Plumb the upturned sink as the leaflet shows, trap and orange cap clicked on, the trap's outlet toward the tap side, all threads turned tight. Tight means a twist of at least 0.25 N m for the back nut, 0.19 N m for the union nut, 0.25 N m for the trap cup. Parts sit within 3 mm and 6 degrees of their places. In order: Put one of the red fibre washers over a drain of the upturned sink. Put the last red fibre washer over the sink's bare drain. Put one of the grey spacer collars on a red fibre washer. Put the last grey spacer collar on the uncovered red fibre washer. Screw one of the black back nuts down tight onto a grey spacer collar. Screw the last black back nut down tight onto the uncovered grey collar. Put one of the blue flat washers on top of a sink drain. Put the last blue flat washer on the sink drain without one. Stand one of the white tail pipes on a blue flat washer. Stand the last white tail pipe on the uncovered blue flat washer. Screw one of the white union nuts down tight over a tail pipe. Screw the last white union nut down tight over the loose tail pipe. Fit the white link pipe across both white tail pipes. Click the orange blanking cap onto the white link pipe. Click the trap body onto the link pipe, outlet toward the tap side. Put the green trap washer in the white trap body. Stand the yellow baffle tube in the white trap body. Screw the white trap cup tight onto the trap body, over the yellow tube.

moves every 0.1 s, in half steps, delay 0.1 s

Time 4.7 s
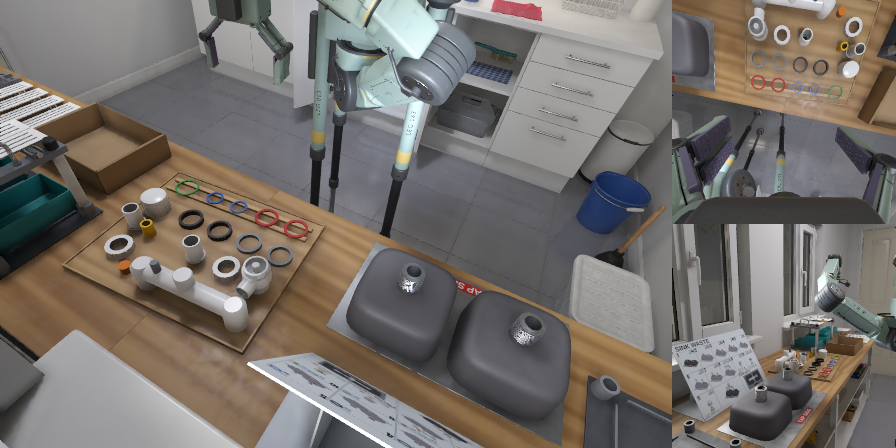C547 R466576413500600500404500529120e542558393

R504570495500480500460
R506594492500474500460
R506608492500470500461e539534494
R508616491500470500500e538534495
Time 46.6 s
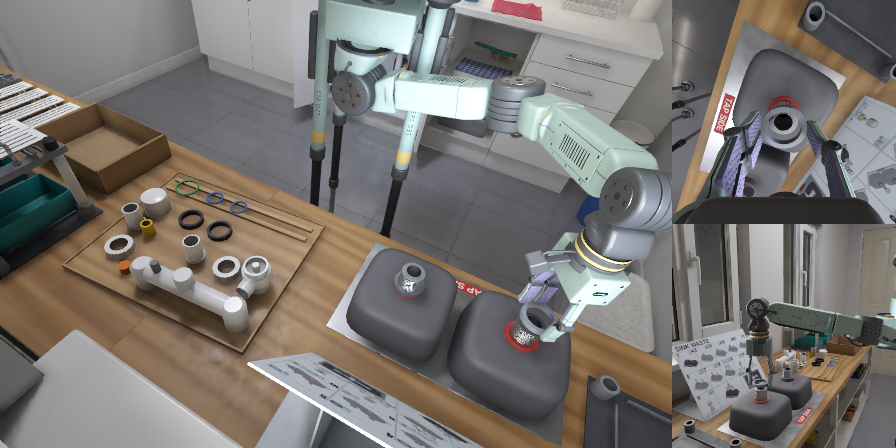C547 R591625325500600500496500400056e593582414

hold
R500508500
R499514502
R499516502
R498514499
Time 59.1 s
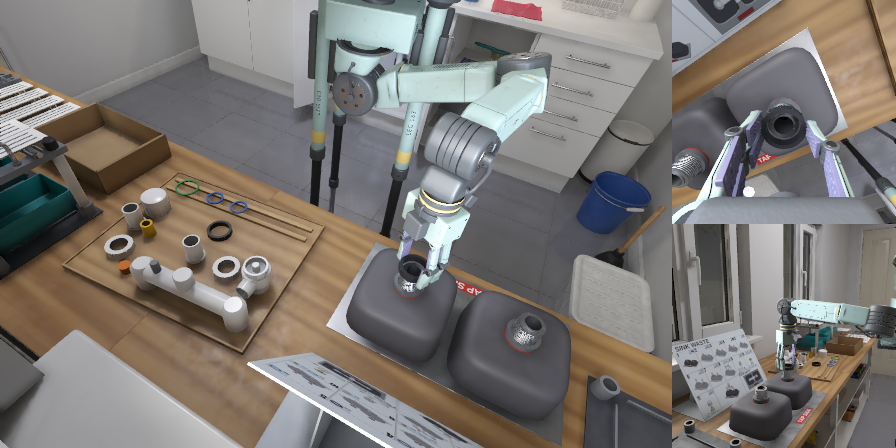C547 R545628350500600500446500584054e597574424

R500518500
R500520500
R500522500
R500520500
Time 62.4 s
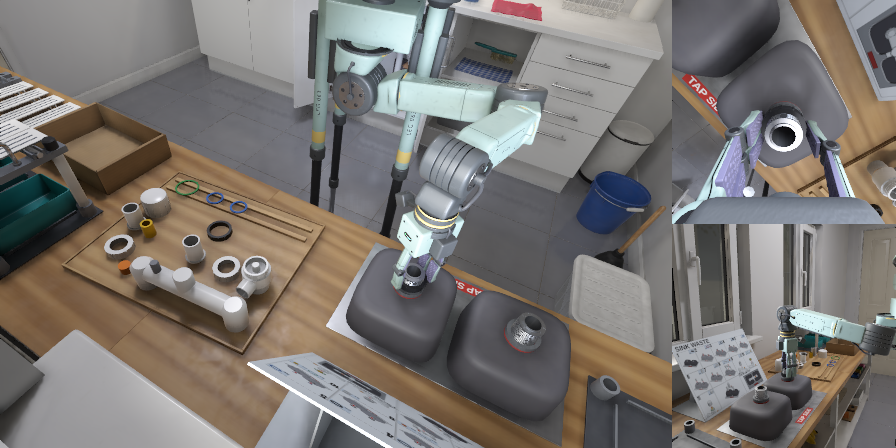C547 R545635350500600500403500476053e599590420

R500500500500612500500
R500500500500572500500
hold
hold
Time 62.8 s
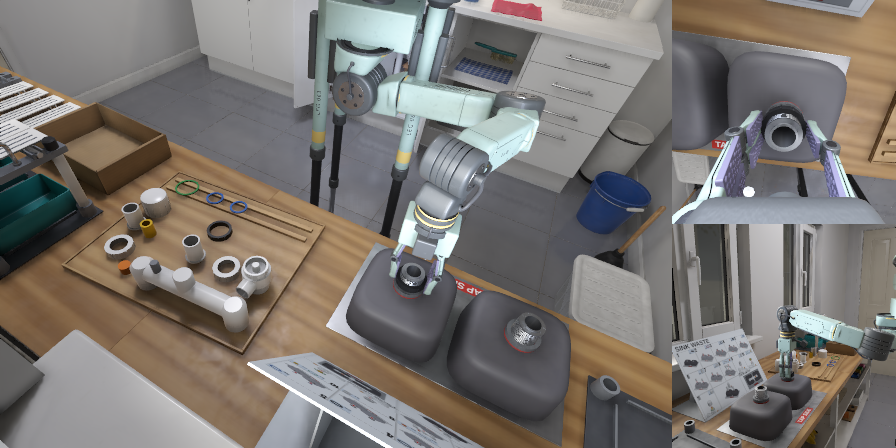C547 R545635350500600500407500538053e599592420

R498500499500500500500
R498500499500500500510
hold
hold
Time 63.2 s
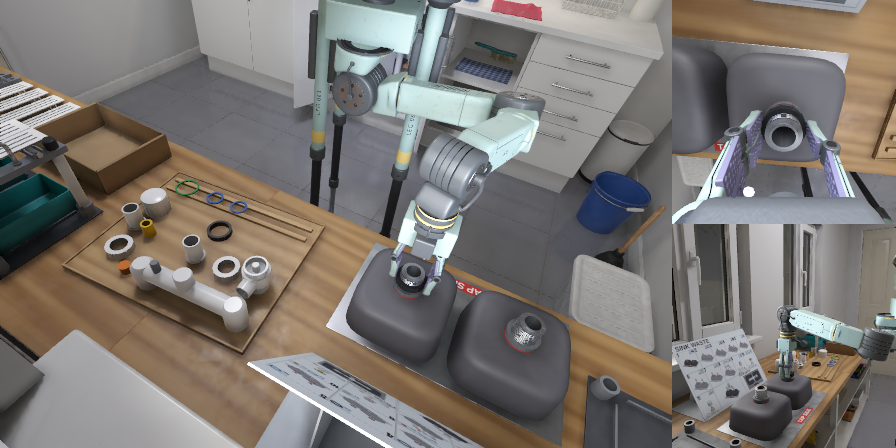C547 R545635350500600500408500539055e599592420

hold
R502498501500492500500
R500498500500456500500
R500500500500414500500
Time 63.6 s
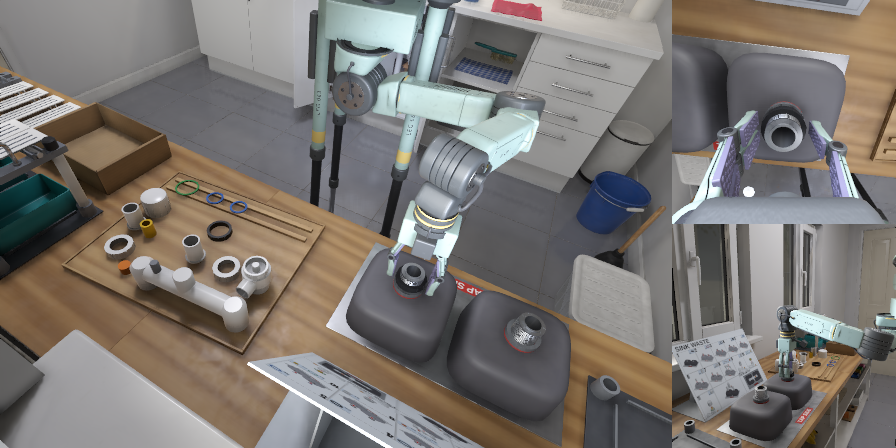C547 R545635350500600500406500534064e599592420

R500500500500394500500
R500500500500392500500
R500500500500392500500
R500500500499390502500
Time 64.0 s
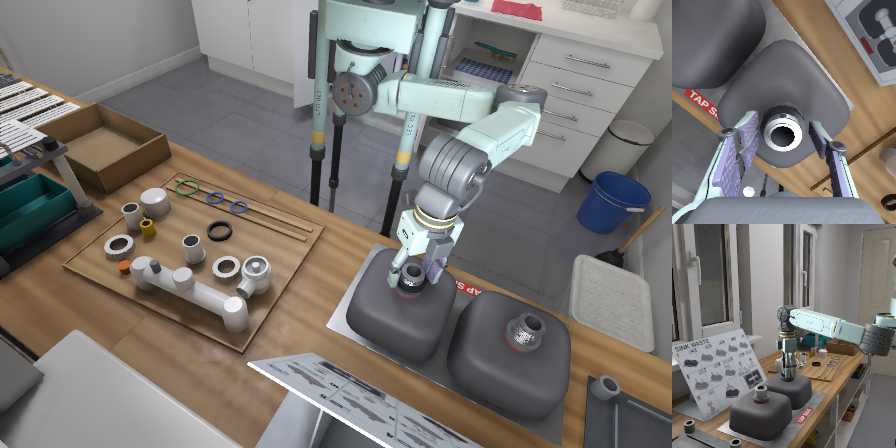C547 R545635350500600500413500451064e599588420

R500500500499390502500
R500500500500390500500
R500500500500390500500
R500500500500392500500
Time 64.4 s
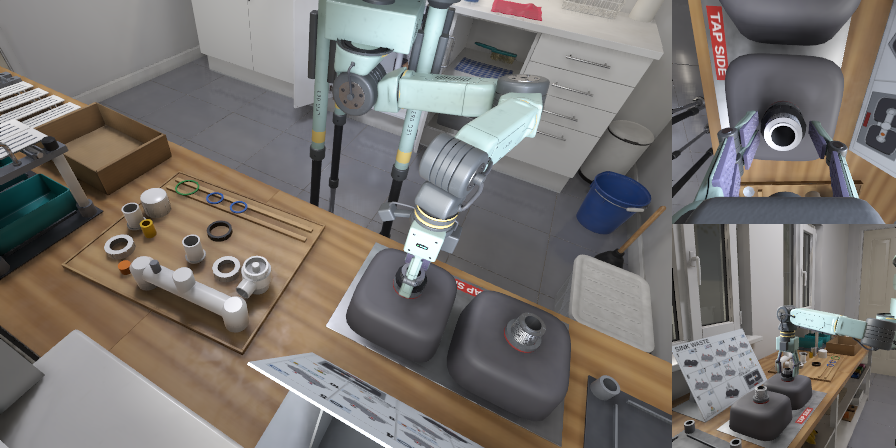C547 R545635350500600500466500406064e599584421

R500500500500390500500e495468509
R500500500500390500500
R500500500500390500500
R500500500499390502500
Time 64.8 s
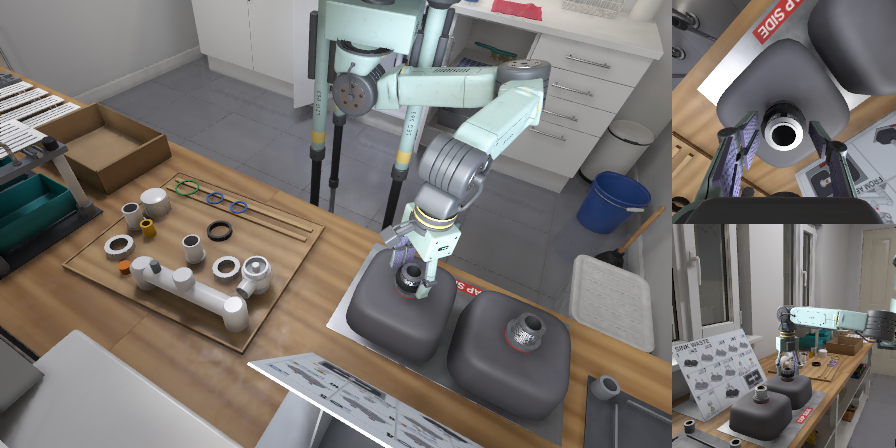C547 R545635350500600500552500415064e597576423

R501500498499388502500e499488504
R500500500500392500500e502502501
R500500500500390500500
R500500500500392500500e503506500
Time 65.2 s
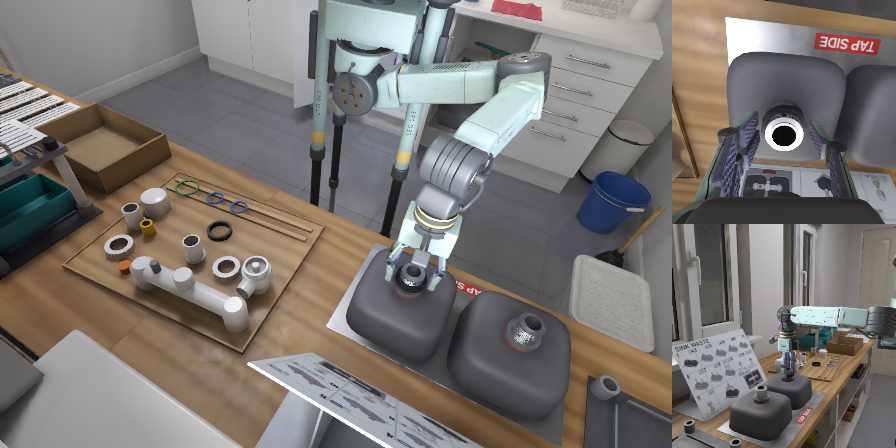C547 R545635350500600500596500470064e597575424

R502498501500392500500
R500500500500390500500e499494502
R500500500500388500500e500502500
R500500500500398500480e503508500
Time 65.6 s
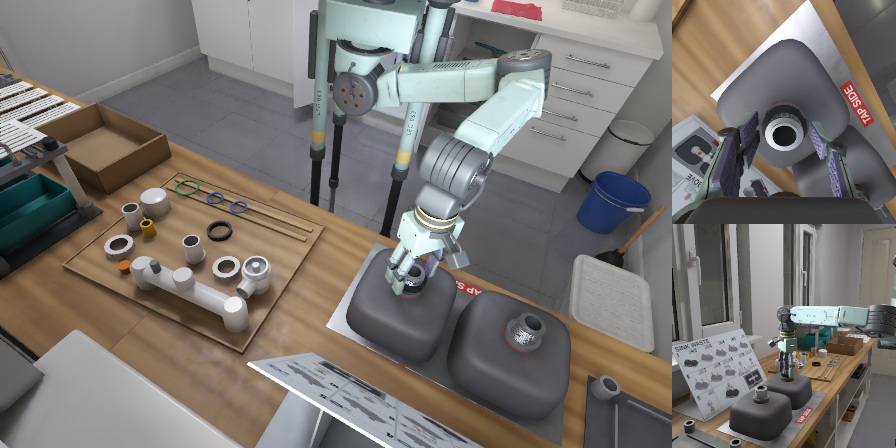C547 R545635350500600500587500549064e596574424

R500500500500438500500
R500500500500474500500
hold
hold
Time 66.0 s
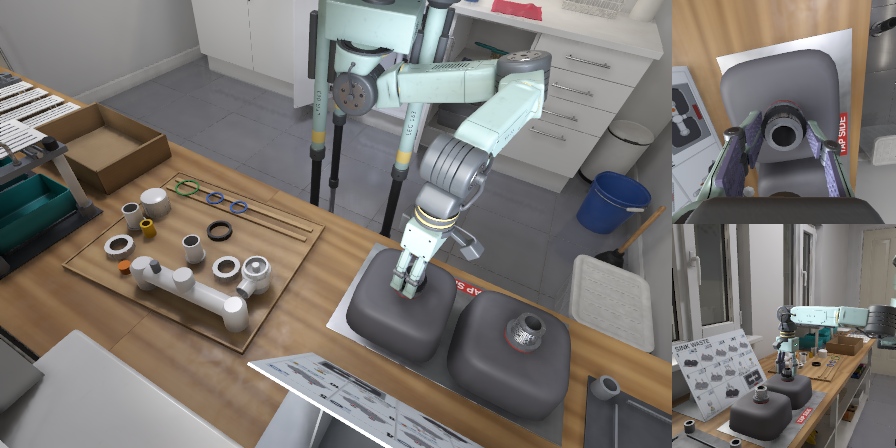C547 R545635350500600500562500578055e597574424

hold
hold
hold
R498500499499508502500
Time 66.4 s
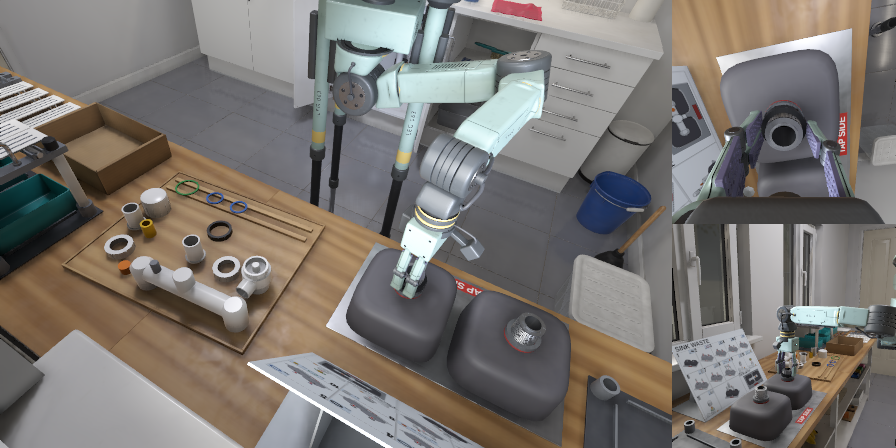C547 R545635350500600500562500578054e597574424

R498500499499546502500
R498500499500586500500
R498500499500608500500
R498500499499610502500
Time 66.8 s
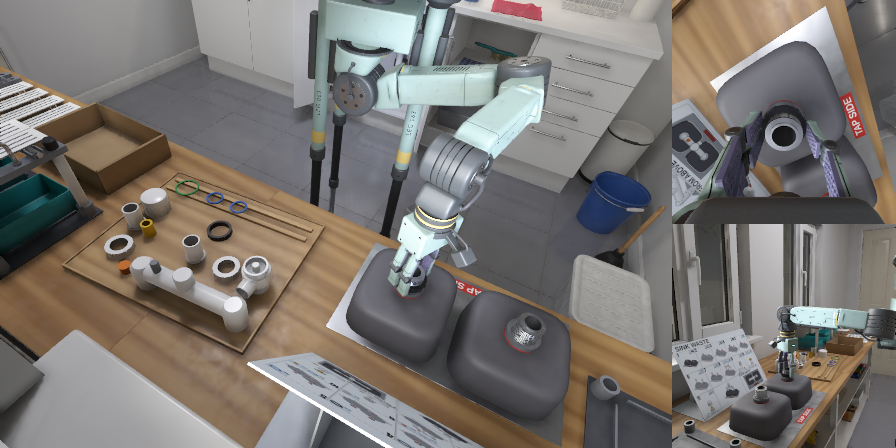C547 R545635350500600500589500546054e597577423

R498500499500612500500
R498500499500610500500
R498500499500610500500
R498500499500612500500
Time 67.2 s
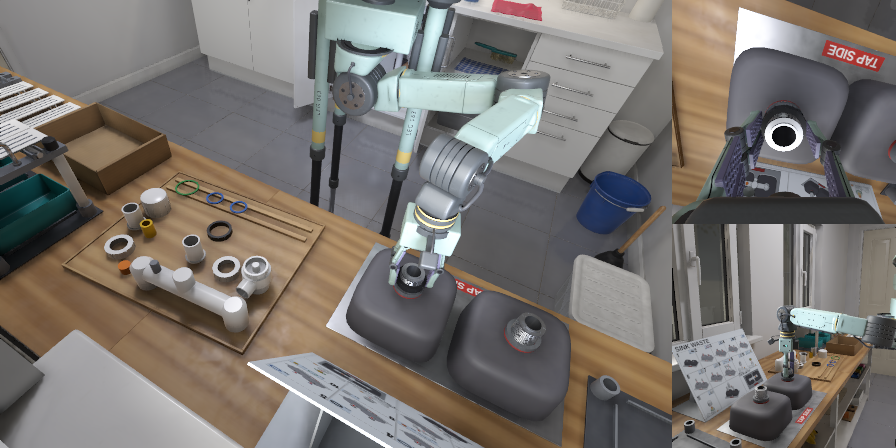C547 R545635350500600500594500467054e598582422

R500500500500610500500
R500500500500612500500
R500500500500612500500
R498500499500610500500
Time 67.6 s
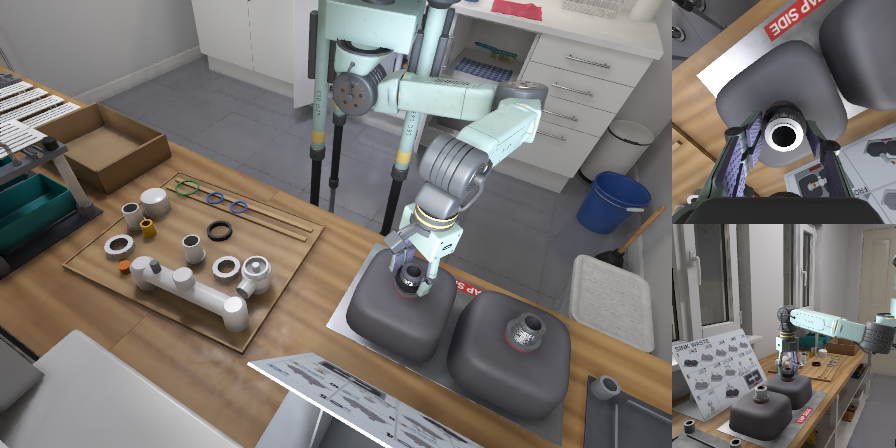C547 R545635350500600500540500408054e599587421

R498500499500610500500e498498499
R498500499500610500500
R500500500500610500500
R498500499500612500500
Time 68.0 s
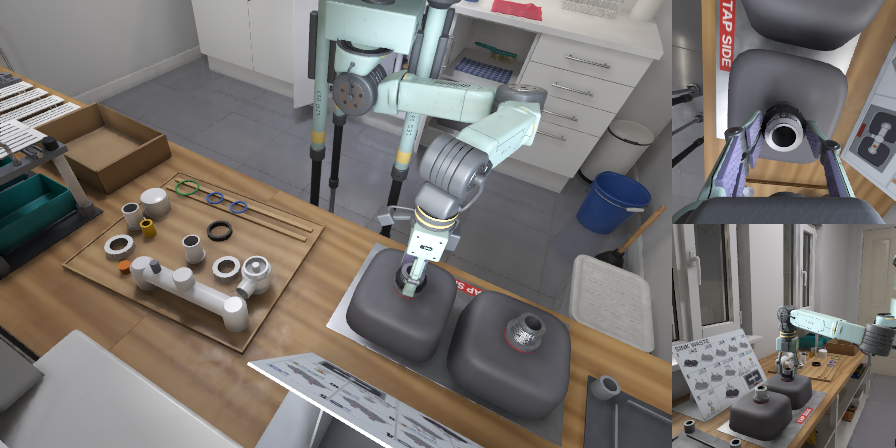C547 R545635350500600500453500412054e599590421

R498500499500614500500e497492497
R500500497500610500500e497478503
R500500497500612500500
R498500499498612499500
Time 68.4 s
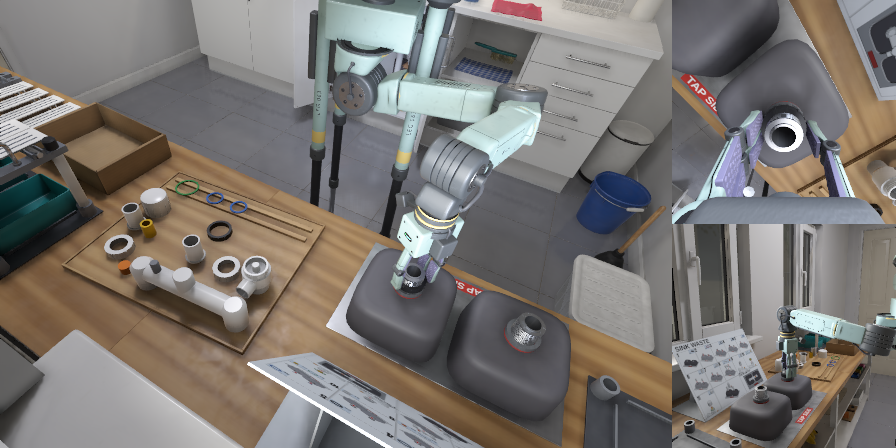C547 R545635350500600500406500465054e599589421

R498500499498610499500
R498500499500602500500
R498500499500566500500
hold
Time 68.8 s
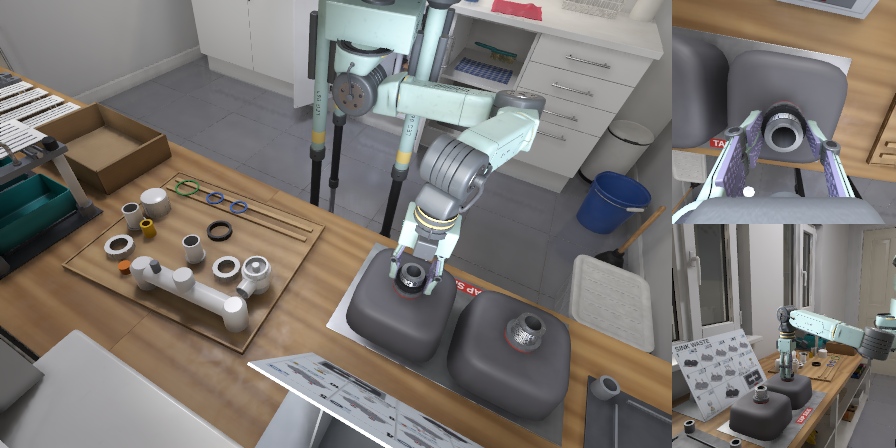C547 R545635350500600500408500539053e599592420

hold
hold
R498500499500500500510
hold
hold
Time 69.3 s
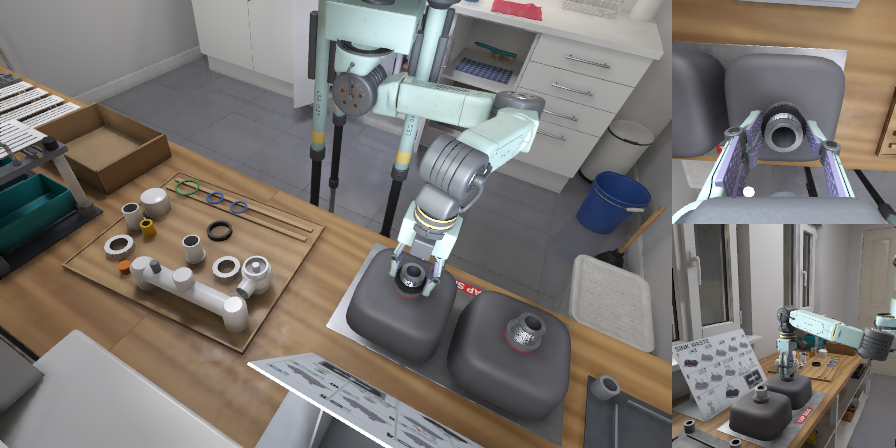C547 R545635350500600500410500543054e599592420

hold
hold
hold
R500500500500476500500
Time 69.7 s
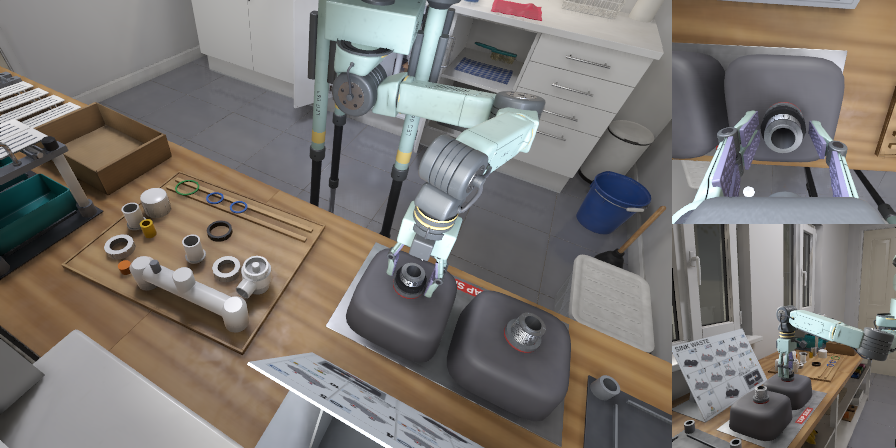C547 R545635350500600500410500543064e599592419

R500500500500432500500
R500500500500400500500
R500500500500390500500
R501500498500390500500
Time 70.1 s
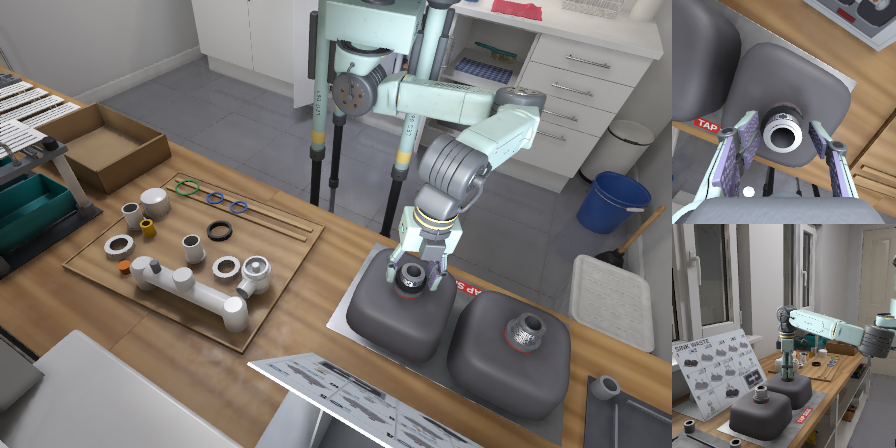C547 R544635350500600500400500493064e599590420

R500500500500388500500
R500500500500388500500
R502500501498390499500
R500500500500390500500
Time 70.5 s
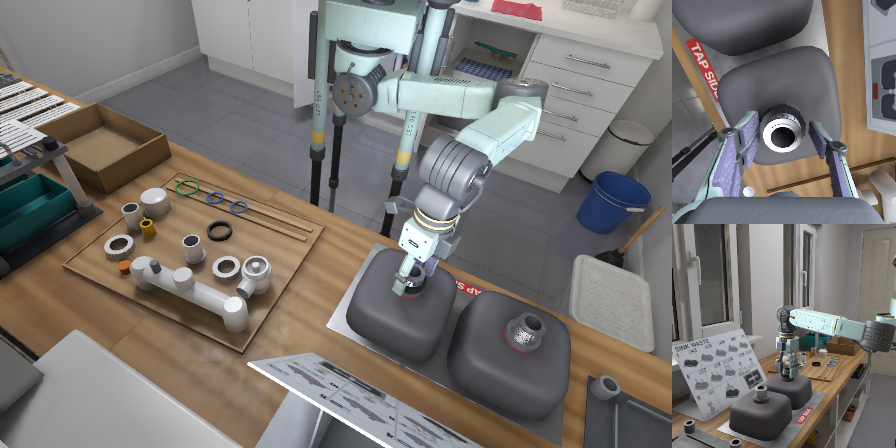C547 R545636350500600500437500422064e599586421

R500500500499390502500
R500500500500390500500
R500500500500390500500
R500500500500390500500
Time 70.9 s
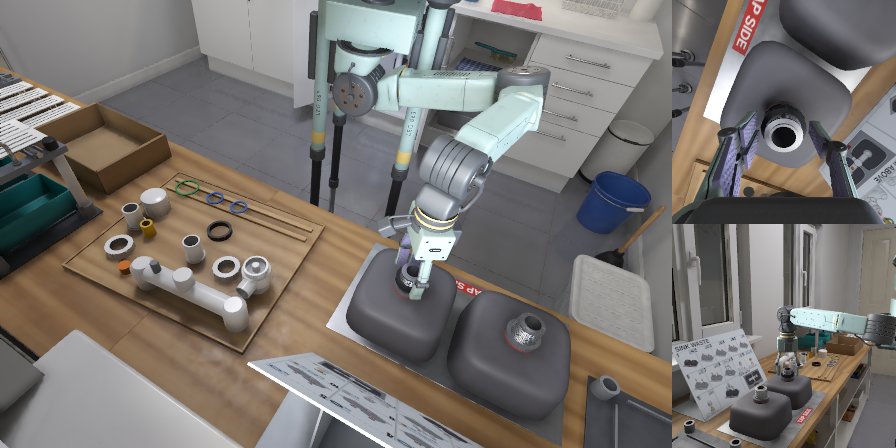C547 R545635350500600500514500401064e598581422

R500500500500390500500
R500500500500390500500
R500500500500388500500e500494503
R500498500499390502500
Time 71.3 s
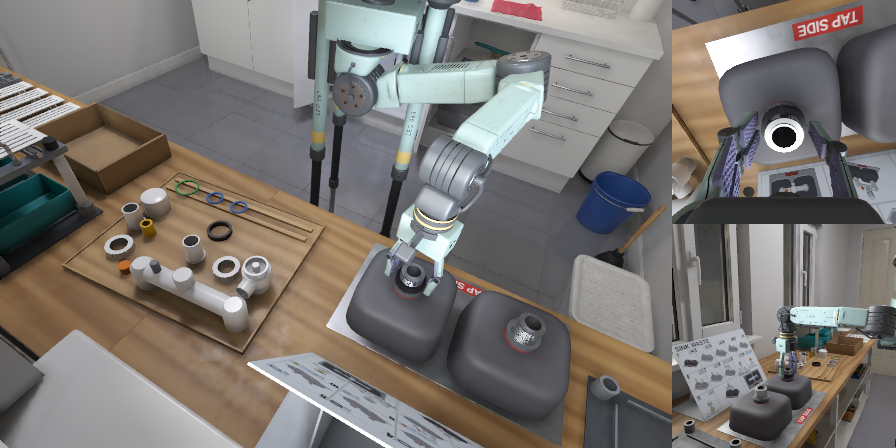C547 R545636350500600500581500442064e596575423

R500500500500388500500e502502501
R500500500500390500500e501508498
R500500500500390500500
R500500500500390500500e499494502
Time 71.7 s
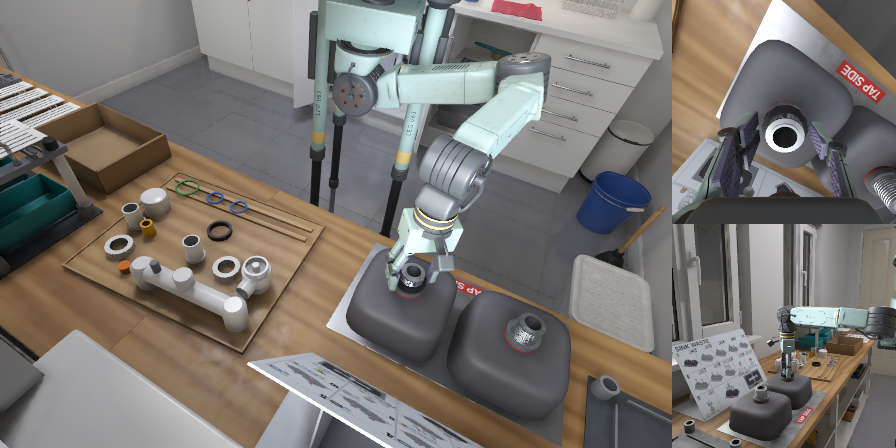C547 R545636350500600500596500529064e597574424

R500498500500388500500e501504498
R500502500500414500480
R500500500500458500500
hold
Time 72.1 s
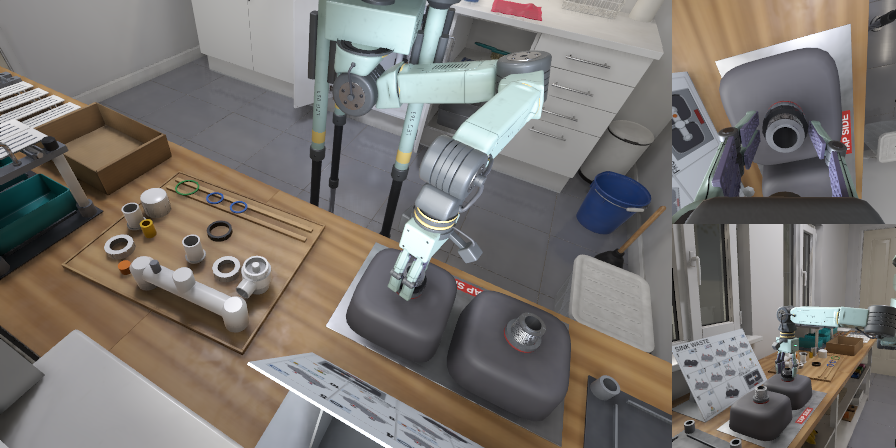C547 R545636350500600500563500578057e596574424

hold
hold
hold
hold
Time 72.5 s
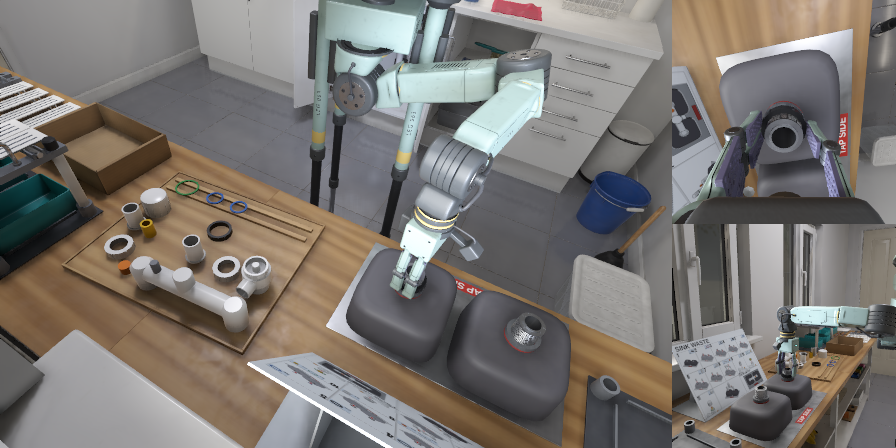C547 R545636350500600500562500578054e596574424

hold
R498500499500524500500
R498500499500568500500
R498500499500600500500
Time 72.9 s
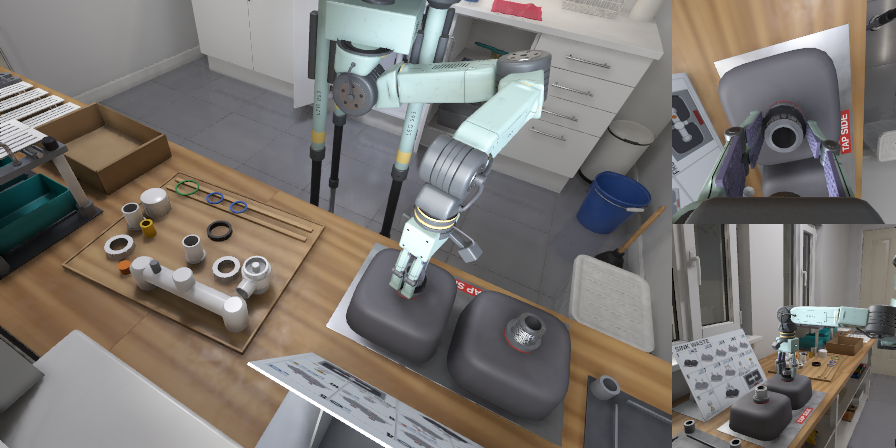C547 R545636350500600500572500569054e597574424

R498500499500610500500
R498500499500614500500
R498500499500614500500
R498500499500610500500
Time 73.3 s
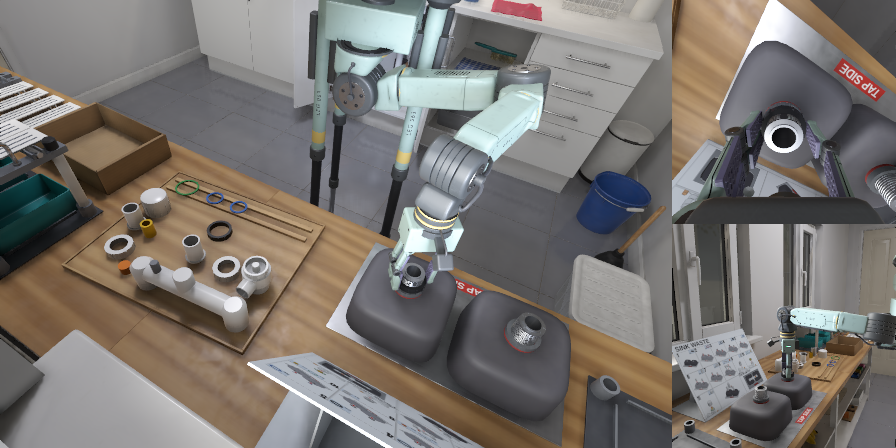C547 R545636350500600500600500497054e598580423

R498500499500610500500
R498500499500614500500
R498500499500614500500
R498500499500610500500
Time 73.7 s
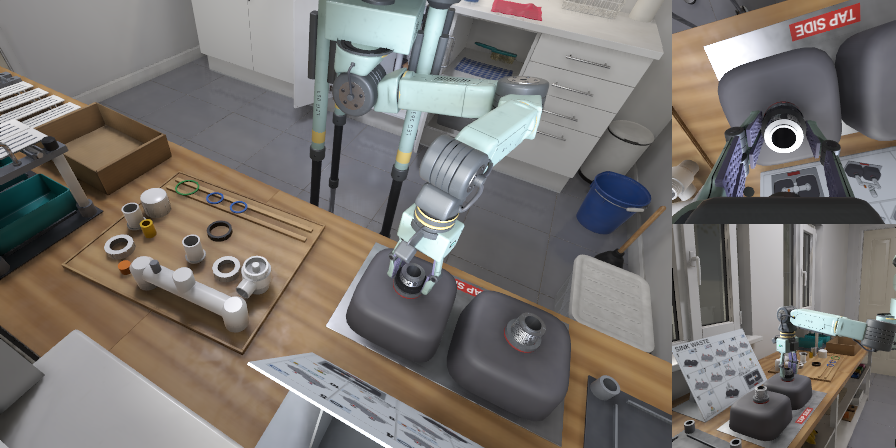C547 R545636350500600500558500418054e599586421

R498500499500610500500e502528494
R498500499500612500500
R498500499500610500500e498496499
R498500499500608500500e499486502
